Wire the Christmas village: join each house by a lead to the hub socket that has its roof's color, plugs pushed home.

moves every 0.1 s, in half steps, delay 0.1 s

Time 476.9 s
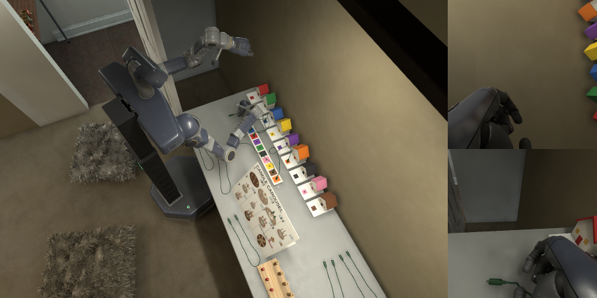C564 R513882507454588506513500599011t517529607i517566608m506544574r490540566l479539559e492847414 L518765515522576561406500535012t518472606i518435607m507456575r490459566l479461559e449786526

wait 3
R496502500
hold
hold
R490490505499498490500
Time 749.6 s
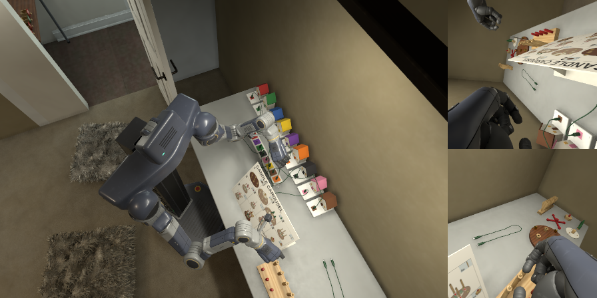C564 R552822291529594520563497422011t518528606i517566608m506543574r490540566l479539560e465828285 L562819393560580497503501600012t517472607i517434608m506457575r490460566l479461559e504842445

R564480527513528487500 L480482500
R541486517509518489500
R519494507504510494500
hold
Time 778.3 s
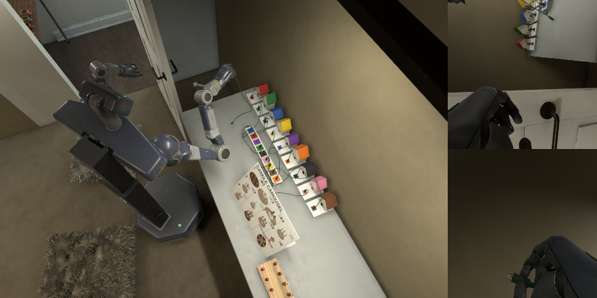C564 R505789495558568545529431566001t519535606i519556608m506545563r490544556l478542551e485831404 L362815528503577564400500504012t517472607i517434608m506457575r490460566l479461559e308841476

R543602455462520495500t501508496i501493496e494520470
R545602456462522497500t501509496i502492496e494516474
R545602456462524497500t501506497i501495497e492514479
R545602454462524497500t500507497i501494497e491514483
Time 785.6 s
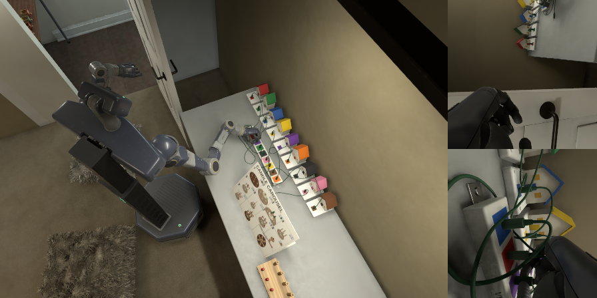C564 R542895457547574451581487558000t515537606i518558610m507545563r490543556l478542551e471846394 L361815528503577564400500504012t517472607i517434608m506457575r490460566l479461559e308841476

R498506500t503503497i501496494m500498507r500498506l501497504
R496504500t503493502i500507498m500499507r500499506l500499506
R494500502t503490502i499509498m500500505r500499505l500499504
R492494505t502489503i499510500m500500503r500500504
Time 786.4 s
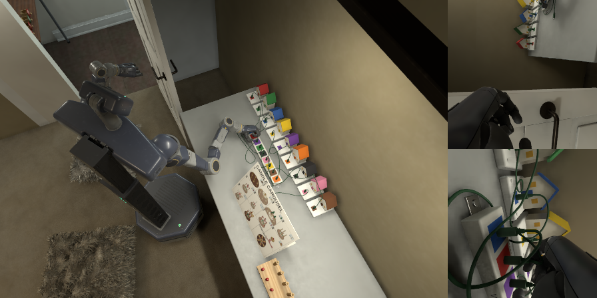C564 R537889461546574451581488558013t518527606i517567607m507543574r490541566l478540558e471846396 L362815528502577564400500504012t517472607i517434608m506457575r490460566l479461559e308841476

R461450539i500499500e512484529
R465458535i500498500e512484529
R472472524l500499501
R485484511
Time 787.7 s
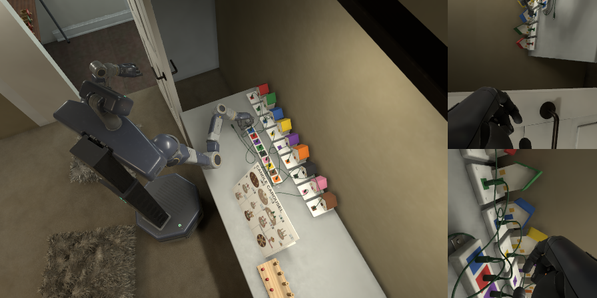C564 R528871472540583460582488556011t518528607i517566608m507543575r490540566l479539559e473843400 L362815528502577564400500504012t517472607i517434608m506457575r490460566l479461559e308841476

R486438505547502535500
R482454505549502538500
R476480504549502538500e490512477
R474502504549502538500
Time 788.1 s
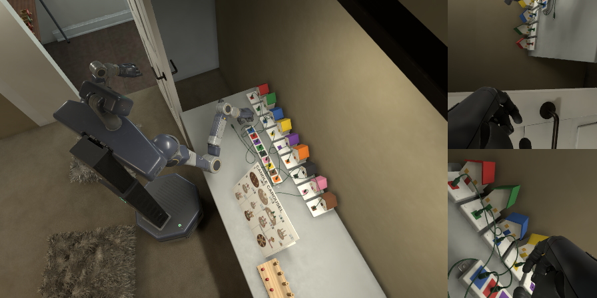C564 R523861475514599493586491551011t518528607i517566608m507543575r490540566l479539559e472845395 L362815528503577564400500504012t517472607i517434608m506457575r490460566l479461559e308841476

R470526504549500540500
R466548503547498539500
R466566505543498535500
R466580507536498529500
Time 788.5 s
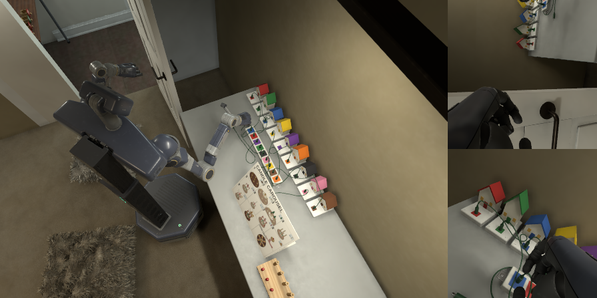C564 R515870478486595529587498550011t518528607i517566608m507543575r490540566l479539559e460853388 L362815528503577564400500504012t517472607i517434608m506457575r490460566l479461559e308841476

R471578508526498520500
R481560510515498511500
R490538507506500506500
hold
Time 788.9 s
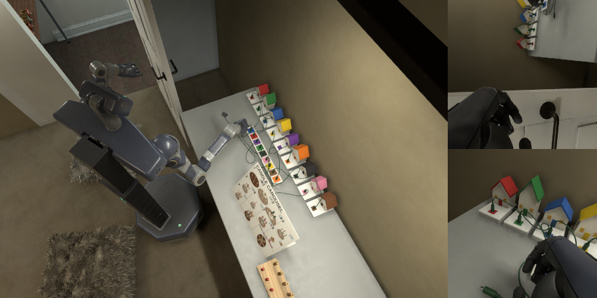C564 R510882480476588541587500550011t518528607i517566608m507543575r490540566l479539559e452856386 L362815528502577564400500504012t517472607i517434608m506457575r490460566l479461559e308841476

R498504498
hold
hold
R489516513
R480532526500502500500
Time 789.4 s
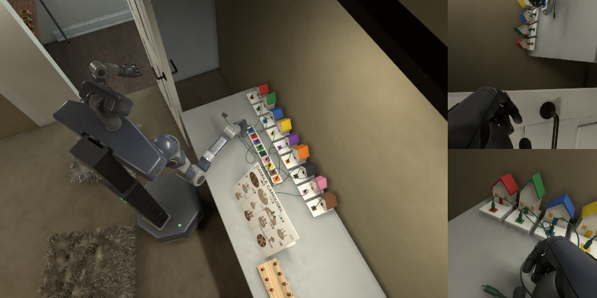C564 R510883480477588541587500550011t518528607i517566608m507543575r490540566l479539559e452856386 L362815528503577564400500504012t517472607i517434608m506457575r490460566l479461559e308841476

R473550534500506498500
R473562536500508498500
R476566528500506500500
R485560517502504500500
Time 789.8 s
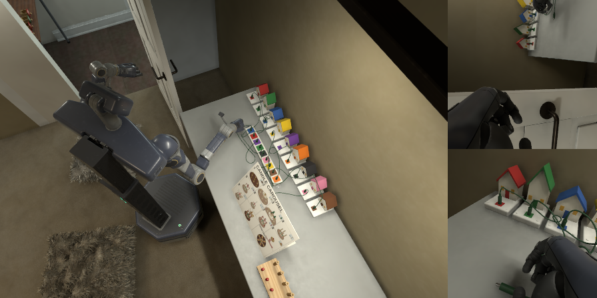C564 R504894488478589541589500546011t518528607i517566608m507543575r490540566l479539559e450856388 L362815528503577564400500504012t517472607i517434608m506457575r490460566l479461559e308841476

R492546507
R498532502
R500518498
hold
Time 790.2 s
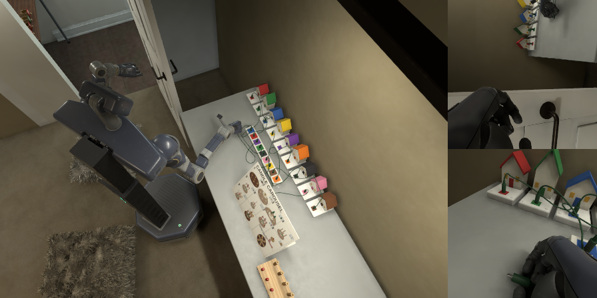C564 R503903490479588542589500545011t518528607i517565608m507543575r490540566l479539559e450856389 L362815528502577564400500504012t517472607i517434608m506457575r490460566l479461559e308841476

hold
Rt500505500i501495500
hold
R500504498i501495500
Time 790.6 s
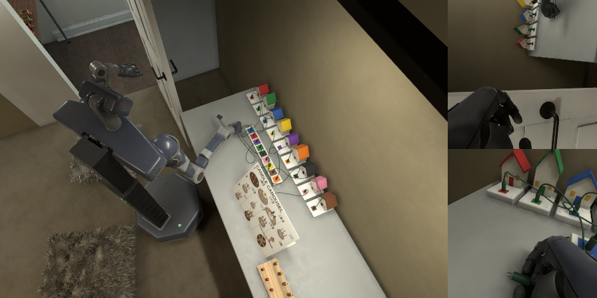C564 R503903490479588542589500545006t518532607i518562608m507543575r490540566l479539559e450856389 L362815528503577564400500504012t517472607i517434608m506457575r490460566l479461559e308841476

Ri500495500
R500506500t499501500i500495500
Rt499501500i500495500
Rt499499499i500499499
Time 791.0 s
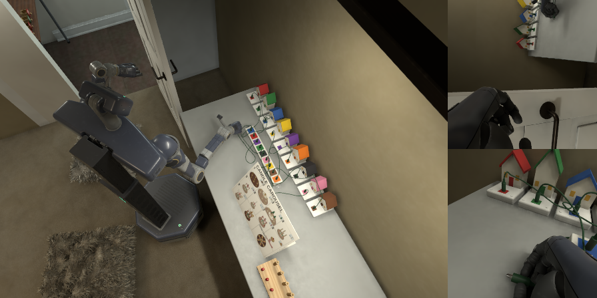C564 R503903490479588542589499545002t518533606i518557608m507543575r490540566l479539559e450856389 L362815528503577564400500504012t517472607i517434608m506457575r490460566l479461559e308841476

Rt500503498i501496498m500500498r500500499l500500499
Rt500506497i501494497m500500497r500500497l500500497
Rt500507498i501493497l501500497
Rm500500497r500500497
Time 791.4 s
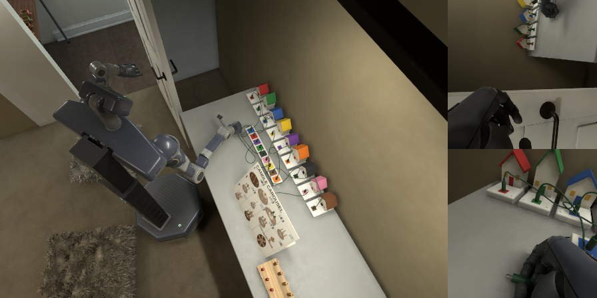C564 R503904490479588542589499545001t518534606i519556607m507544572r490540564l479539557e450856389 L362815528503577564400500504012t517472607i517434608m506457575r490460566l479461559e308841476

Rm500500497r500500497l501501498
R500504498t500506497m500500497l501500498
Rm500500497r500500497l500500498
Rm500500497r500500497l500500498
R502488496
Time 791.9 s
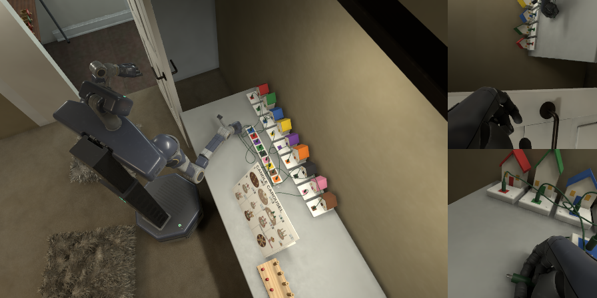C564 R503904490479588542589500545000t518535606i519556607m507544568r490540561l479539554e450856389 L362815528503577564400500504012t517472607i517434608m506457575r490460566l479461559e308841476

R503458492498500500500m500500497r500501497l500501498
R511424485496498496500t500504499i501495498m500500497
R522402474491494491500t500502500i501497499l500501499
R533394465487492485500t500503499i501496498m500501499r500502499
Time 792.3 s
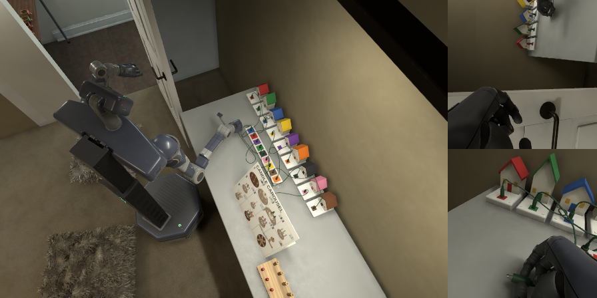C564 R505892488480590540589499546001t518534606i519556608m507544565r490541558l479540552e450856388 L362815528502577564400500504012t517472607i517434608m506457575r490460566l479461559e308841476

R541394459485488481500l500501500
R549400454480486479500t501505497i501495497m500501499
R556408452476486476500t501506497i501494497r499501499l500501499e565474505
R562422451474484472500i501493497e570468503
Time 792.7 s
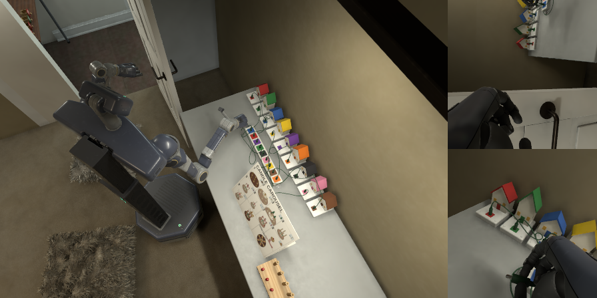C564 R514869478491596526584493555002t518534606i519556608m507545564r490542557l478541552e460853389 L362815528503577564400500504012t517472607i517434608m506457575r490460566l479461559e308841476

R570436450470482470500i500494497
R576452450467482466500t500503498i500496498
R583466452465482465500t500502499i500497499m500500501r500500501l501499501
R585480453463484463500i501497498
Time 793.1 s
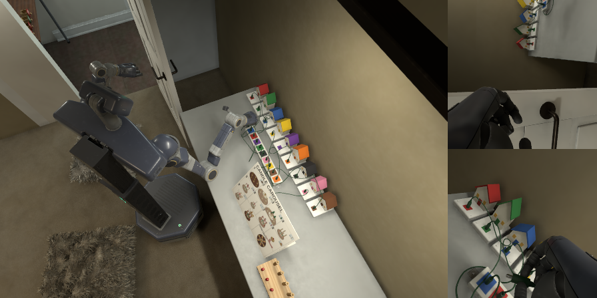C564 R531857466513599502573489567001t518534606i519556608m507545563r490543556l478542551e472846388 L362815528503577564400500504012t517472607i517434608m506457575r490460566l479461559e308841476

R587494457463486461500t500503499m500500502l501499502
R589510459463488461500i501496497l500500501e529478486
R589524463463488461500t500504498i501495498m499500500
R590538465463490461500t501505497i501494497m500500499r500500499l500501499
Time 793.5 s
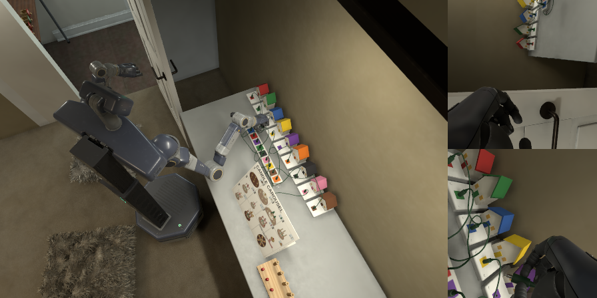C564 R552856456541588477563491577002t518534606i519556608m507545565r490543557l478541553e478842385 L362815528503577564400500504012t517472607i517434608m506457575r490460566l479461559e308841476

R588550469465494461500t501506497m500500498
R582560474469496462500t501507497i501493496r500501499
R575568478471496466500r500501499l500500499
R557566484478496474500
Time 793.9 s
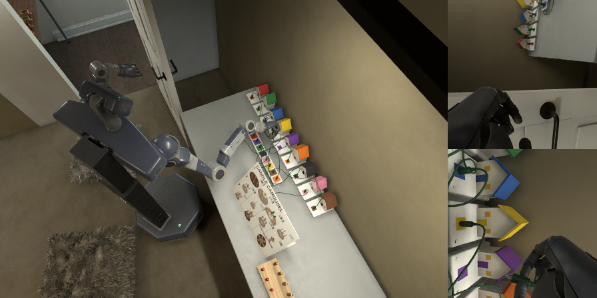C564 R572866448564565459557496582001t518534606i519556608m507545563r490543557l478542552e479841386 L362815528502577564400500504012t517472607i517434608m506457575r490460566l479461559e308841476

R529556492489498485500
R510538497497500492500
R500518500t500506497i501494497
R498506500t500504498i501496498
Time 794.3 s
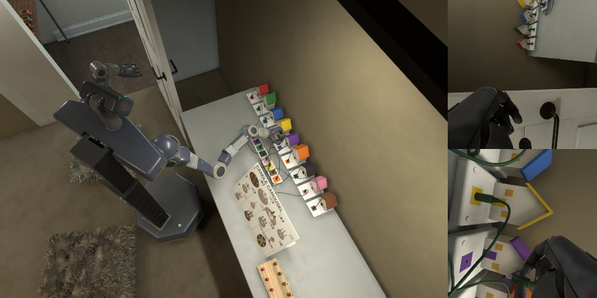C564 R579876446570554454556497583001t518534606i519556608m507545563r490543556l478542551e479841388 L362815528502577564400500504012t517472607i517434608m506457575r490460566l479461559e308841476

Rt500503499m500500501r500499501l501500501
R498502500500498500500m500500502
Rr500499502l501499502
R500502498500500500500i500496498
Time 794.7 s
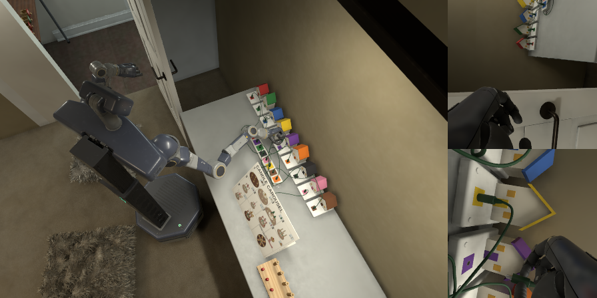C564 R578876447571554454556497583002t518534606i519556608m507545564r490542557l478542552e479841388 L362815528502577564400500504012t517472607i517434608m506457575r490460566l479461559e308841476

R500512498
R500532500
R500550500
R502558500502500500500
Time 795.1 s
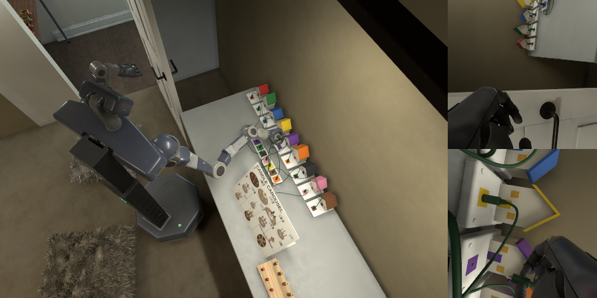C564 R579880447570554454556497583002t518534607i519556608m507545565r490542558l478541553e479841390 L362815528502577564400500504012t517472607i517434608m506457575r490460566l479461559e308841476

R500554500
R500538500
R500522498
hold
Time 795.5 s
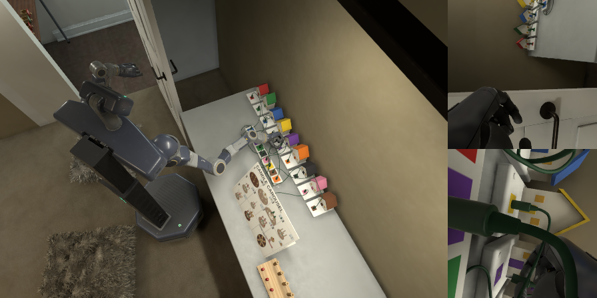C564 R579890447570554454556497583002t518534607i519556608m507545565r490542558l478541553e478841392 L362815528502577564400500504012t517472607i517434608m506457575r490460566l479461559e308841476

R498504498
hold
hold
hold
R500506500
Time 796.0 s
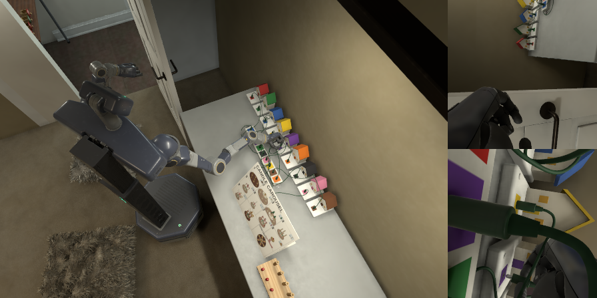C564 R579891447570555455556497583002t518534607i519556608m507545565r490542558l478541553e478841392 L362815528502577564400500504012t517472607i517434608m506457575r490460566l479461559e308841476

R500512500
R500512498
R500508498
Rm500499501
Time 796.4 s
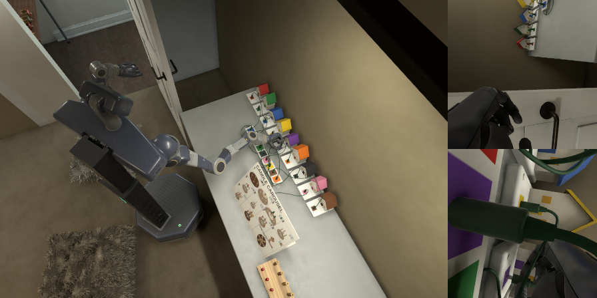C564 R579892447570555455556496583002t517534606i519556608m507545565r490542558l478541553e479841393 L362815528502577564400500504012t517472607i517434608m506457575r490460566l479461559e308841476

Rt501505498i501495498
Rm500500499r500500499l500501499
Rt501506497i501494497m500501498r500501498
R498506498502500502500t501507496i501493496
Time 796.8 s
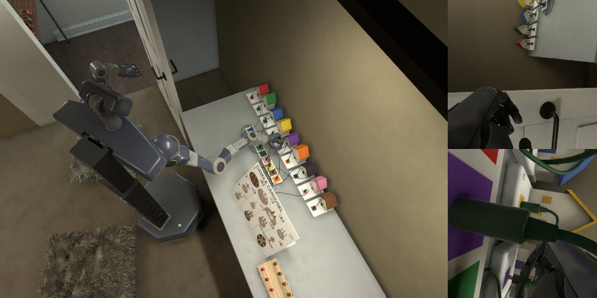C564 R579892447570555455556496583001t517534606i519556608m507544564r490542557l478541552e479840393 L362815528503577564400500504012t517472607i517434608m506457575r490460566l479461559e308841476

R496506498511500507500t501508497i501492496l500500499
R494506496521500514500m500500499e500502478
R494506496525498518500
R494506496523498518500
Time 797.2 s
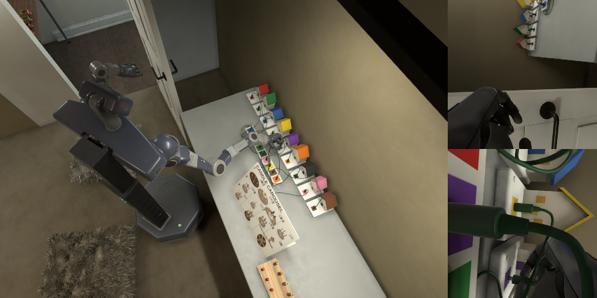C564 R578893447566566463556490582001t517535606i518556608m507545563r490543556l478541551e478841390 L362815528503577564400500504012t517472607i517434608m506457575r490460566l479461559e308841475

R494506498519498515500
R494506498515498509500
hold
R496506500502500502500
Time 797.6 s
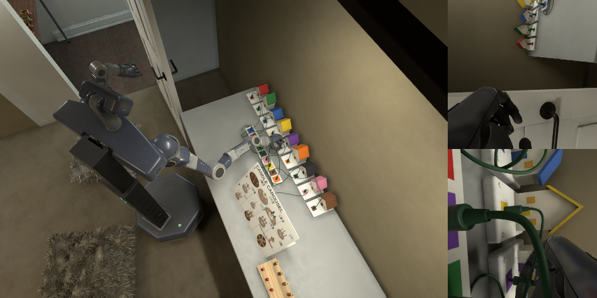C564 R577893447561573471556486582001t516535606i518557609m507545563r490543556l478541551e478842387 L362815528502577564400500504012t517472607i517434608m506457575r490460566l479461559e308841475

hold
hold
hold
Rt502510495i502489494
R496506500500502502500t503519489i504481487m500500502r500499501l501500501
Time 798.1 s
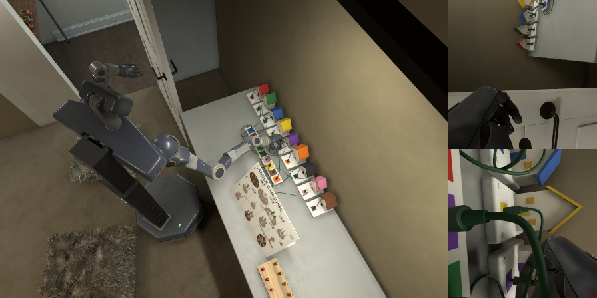C564 R577893447561574471556486582001t516535606i518557609m507545563r490543556l478541551e478842387 L362815528502577564400500504012t517472607i517434608m506457575r490460566l479461559e308841475

Rt505527480i506474478m500500501
Rt506528479i507473477
R496512498502500500500m500500499r500501499l500500499
R496516498504498500500
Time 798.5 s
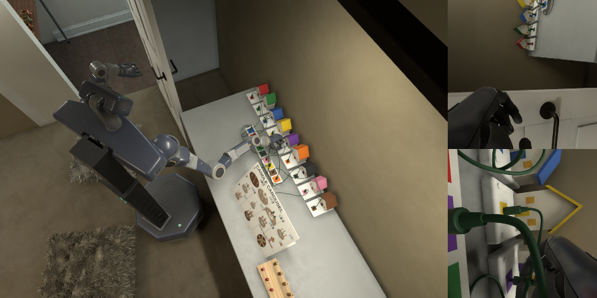C564 R577893447561574471557485581000t516536606i518557609m507545564r490542557l478541552e478842387 L362815528503577564400500504012t517472607i517434608m506457575r490460566l479461559e308841475

R494520498506500498500i507472476
R494524498
R496526500504500500500
R496528500
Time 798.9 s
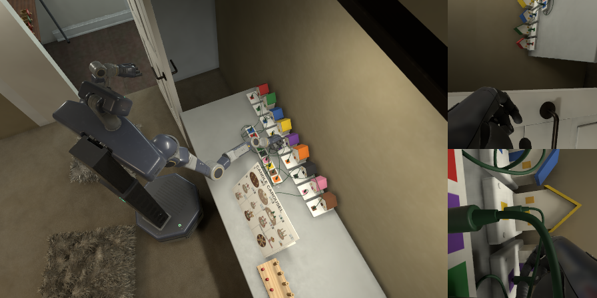C564 R577894447563573474556481581000t516536606i518558609m507545563r490543556l478541551e476843387 L362815528503577564400500504012t517472607i517434608m506457575r490460566l479461559e308841475

R494530498502500500500
R496530498502500500500
hold
hold
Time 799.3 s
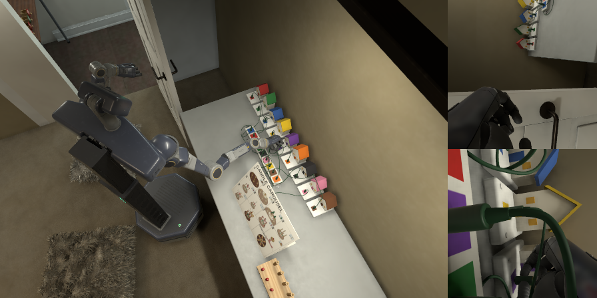C564 R577896447564573475556479580000t515537605i518558610m507545563r490543556l478541551e476843388 L362815528503577564400500504012t517472607i517434608m506457575r490460566l479461559e308841475

hold
hold
R496514498t507524484i507473478l500500501
R496510498t505513493i504485488m500499505r500498504l501499503
R496508500t503498500i500501496m500499509r500496506l501498507
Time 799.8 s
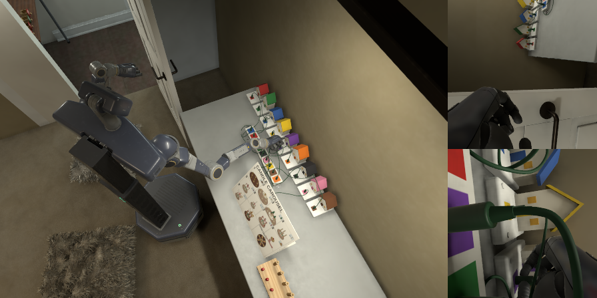C564 R577896447563573475556480580000t514537605i518558610m507544564r490543557l478541552e476843387 L362815528503577564400500504012t517472607i517434608m506457575r490460566l479461559e308841476

R496506500t503491503i499508498m500499507r500498505l500499505
R492504501t503489503i499509498m499500505r500499504l500499503
R490496501m499500503r500500504l500500502
R480480506t501496500i500502500m500500504r500500504
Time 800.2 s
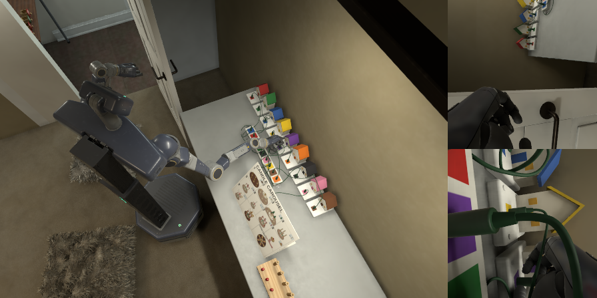C564 R576896448563574475556480580013t517527608i517566607m506544571r490540563l478539557e475844387 L362815528502577564400500504012t517472607i517434608m506457575r490460566l479461559e308841476

R469466510t500500498m500500502r500500504
R455452515m500500502r500500502l501500501
R445446518
R447450518l500500501
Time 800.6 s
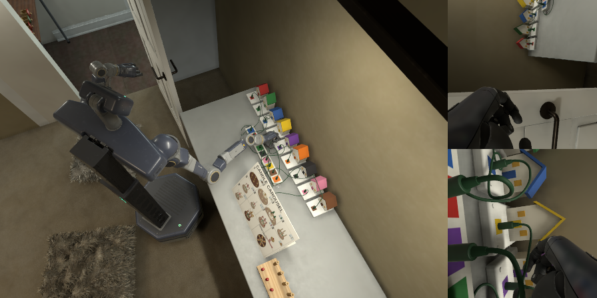C564 R567886451563574475556480581013t517527606i518566608m506543574r490540567l479539559e470847383 L362815528502577564400500504012t517472607i517434608m506457575r490460566l479461559e308841475

R455462515
R469474510e496504496
R481484508e502500496
hold
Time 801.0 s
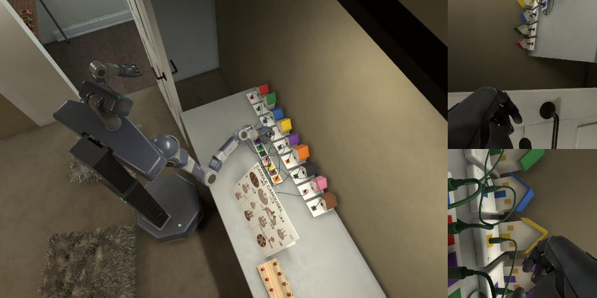C564 R559879454563573475556480581013t517527606i518566608m506543575r490540567l478539559e467849382 L362815528502577564400500504012t517472607i517434608m506457575r490460566l479461559e308841476

R498500500
hold
hold
R494476496t499491502i499509500
R487448493t499490502
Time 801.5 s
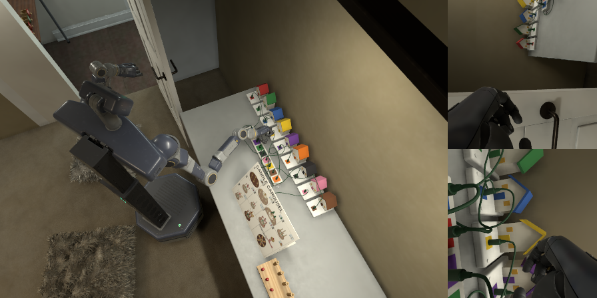C564 R559877454563573475556480581015t517526606i517568608m506543575r490540567l478539559e467849382 L362815528502577564400500504012t517472607i517434608m506457575r490460566l479461559e308841476

R481426489t499492501i499508500
R477414488t499497499
R473406486e517490493
R471408486e524486494
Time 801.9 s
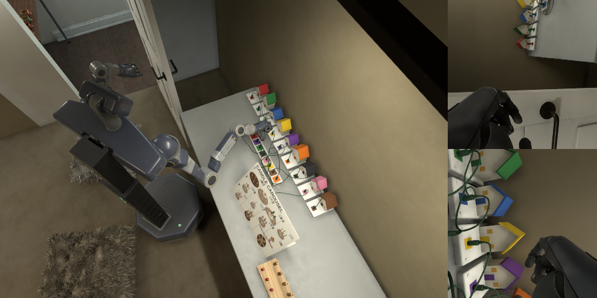C564 R554858452563573475555480581026t516518607i516576608m506543575r490540567l478539559e468848380 L362815528502577564400500504012t517472607i517434608m506457575r490460566l479461559e308841476

R467412484e522486498
R465420485e520486500
R471442486e518488503
R477462488e514492503
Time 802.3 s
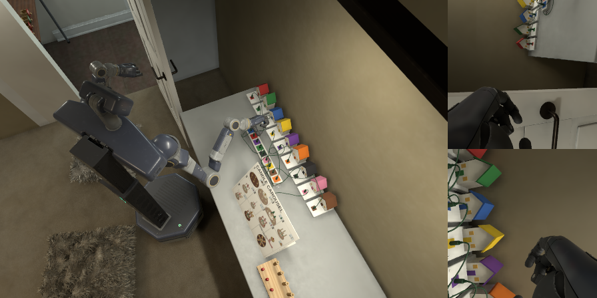C564 R547841449563573475555480581026t516518607i516576608m506543575r490540567l478539559e472846379 L362815528502577564400500504012t517472607i517434608m506457575r490460566l479461559e308841476

R487482493e510494503
R496496496
hold
hold
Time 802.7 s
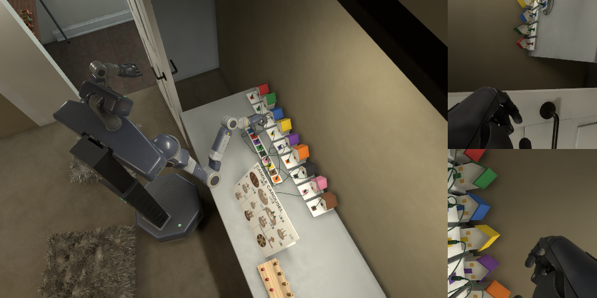C564 R545839449563573475555480581026t516518607i516576608m506543575r490540567l478539559e472846379 L362815528502577564400500504012t517472607i517434608m506457575r490460566l479461559e308841476

hold
hold
hold
hold
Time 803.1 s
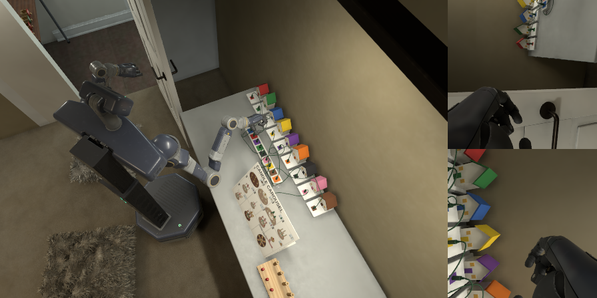C564 R545839448563573475556480581026t516518607i516576608m506543575r490540567l478539559e472846379 L362815528502577564400500504012t517472607i517434608m506457575r490460566l479461559e308841476

hold
hold
hold
hold
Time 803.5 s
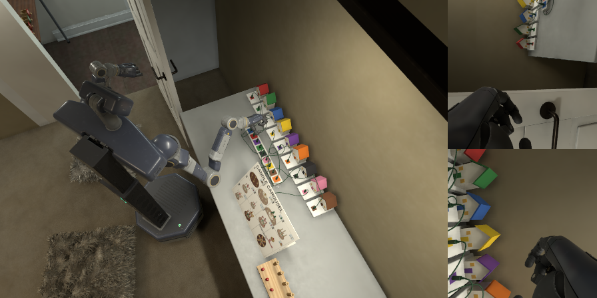C564 R545839449563573475556480581026t516518607i516576608m506543575r490540567l478539559e472846379 L362815528502577564400500504012t517472607i517434608m506457575r490460566l479461559e308841476

done
